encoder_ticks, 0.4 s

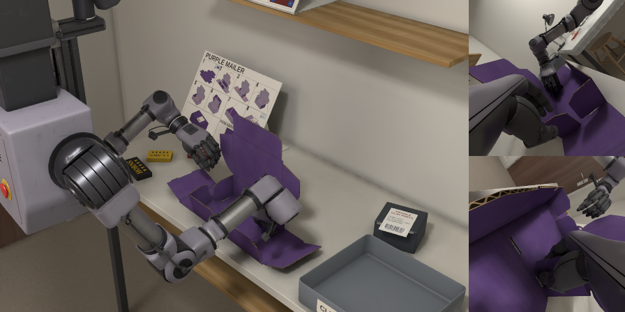R joints 24 -5 84 39 -85 -98, 589 -110 778, 45 12 -89, -9 99 8, 6, tips 16 45 123, 21 58 124, 5 73 122, -13 70 122, -33 72 109. L joints 27 13 91 71 -93 -74, 563 170 870, 24 -36 -90, 0 93 -37, 24, tips 15 -27 125, 22 -66 125, 5 -67 125, -13 -67 121, -32 -68 110. Torso joints 559. Base. Camera -386 -1232 1872, 52 69 -50, 79 -61 -2
2321,1994,3009,2493,1079,938,6,16,45,123,21,58,124,5,73,122,-13,70,122,-33,72,109,2356,2198,3086,2860,984,1204,24,15,-27,125,22,-66,125,5,-67,125,-13,-67,121,-32,-68,110,559,0,0,2048

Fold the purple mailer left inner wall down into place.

2322,1992,2992,2488,1086,931,0,18,60,116,20,40,116,5,73,122,-13,70,122,-33,73,109,2408,2249,2971,2811,874,1240,56,15,-11,125,24,-83,125,5,-83,125,-14,-83,121,-35,-83,110,559,0,0,2048
